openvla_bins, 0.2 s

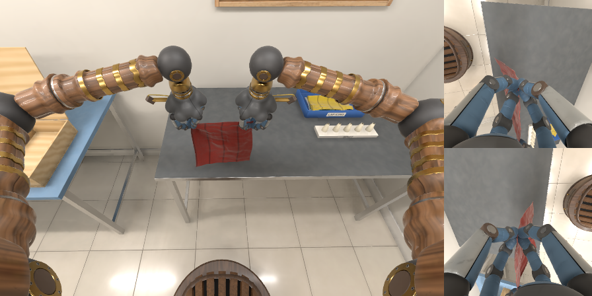R 109 -94 732, 0 39 92, -71 65 -27, 2, tips 0 -11 176, 11 1 176, 1 10 177, -11 -2 177. L -114 -94 732, 0 39 92, -71 -65 28, 0, tips 0 10 182, 11 1 176, 1 -8 183, -11 2 176. Base. Head 0 52. Camera 1641, 0 -61 -79

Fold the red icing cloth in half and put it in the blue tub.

128 110 114 114 128 127 0 128 128 128 128 128 128 128 128 128 128 128 128 128 110 113 115 128 128 0 128 128 128 128 128 128 128 128 128 128 128 128 128 128 128 128 128
